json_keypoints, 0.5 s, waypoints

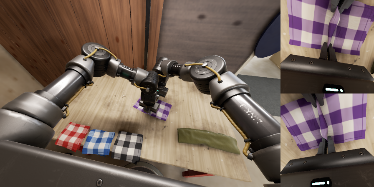R 583 -14 839, -15 5 -99, 34 94 0, 6. L 486 21 839, 15 -5 -99, -33 -94 0, 4. Base. Camera 126 14 1450, 63 12 -77, 18 -98 0
{"right": {"points": [601.0, -20.1, 957.1, 578.7, -26.1, 838.7, 587.3, -1.9, 838.6]}, "left": {"points": [467.7, 27.3, 957.3, 481.6, 9.5, 838.8, 489.7, 32.4, 838.8]}, "base": [0.0, 0.0, 0.000]}

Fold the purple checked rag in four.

{"right": {"points": [601.3, -20.5, 967.5, 578.6, -26.3, 849.0, 587.8, -1.2, 849.1]}, "left": {"points": [468.4, 27.1, 968.0, 482.7, 11.6, 849.5, 489.4, 30.5, 849.5]}, "base": [0.1, 0.0, 0.000]}
